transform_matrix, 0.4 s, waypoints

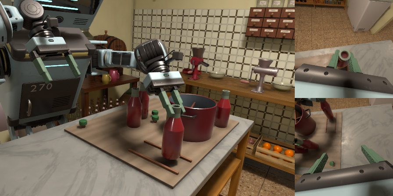R 473 -109 240, 54 20 -82, 34 -94 0, 105. L 770 82 176, 71 -17 -69, -23 -97 0, 29. Base. Camera 1127 -397 393, -67 68 -30, 70 72 6
right matrix: 0.768 0.342 0.541 0.473 0.280 -0.940 0.195 -0.109 0.575 0.002 -0.818 0.240; gripper: 0.105
left matrix: 0.669 -0.232 0.706 0.770 -0.159 -0.973 -0.169 0.082 0.726 0.001 -0.687 0.176; gripper: 0.029
base: 0.000 0.000 0.000

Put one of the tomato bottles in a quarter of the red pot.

right matrix: 0.768 0.342 0.542 0.471 0.280 -0.940 0.195 -0.108 0.576 0.002 -0.818 0.241
left matrix: 0.678 -0.090 0.730 0.710 -0.062 -0.996 -0.065 0.162 0.733 -0.002 -0.681 0.300; gripper: 0.001
